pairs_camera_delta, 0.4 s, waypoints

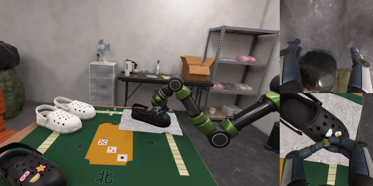R 104 119 882, -1 70 72, 96 -18 19, 8, tips 0 -13 130, 12 12 129, -12 11 130. L 141 747 407, -28 92 27, 96 26 11, 126, tips 0 75 145, 12 -74 147, -12 -74 147. Camera 1192, 8 -95 -29

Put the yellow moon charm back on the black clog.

R: position x=+1 y=+1 z=+0 rotation rx=+0.1 ry=+0.1 rz=+0.0 grip=-4 thumb thumb_x=+0 thumb_y=+3 thumb_z=-2 index index_x=+0 index_y=-2 index_z=-1 middle middle_x=+0 middle_y=-1 middle_z=-1 | L: position x=+0 y=+0 z=+0
